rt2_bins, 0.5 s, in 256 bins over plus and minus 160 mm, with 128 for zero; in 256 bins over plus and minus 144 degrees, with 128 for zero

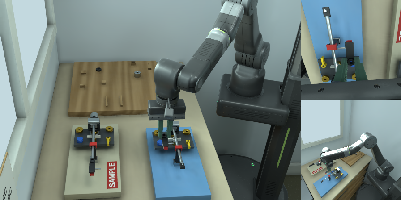R 317 577 135, 0 -1 -100, 94 34 0, 15. Base. Camera 162 1512 888, 18 -81 -55, -97 -24 4

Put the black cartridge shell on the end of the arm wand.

0 73 190 137 128 128 128 255 128 128 128
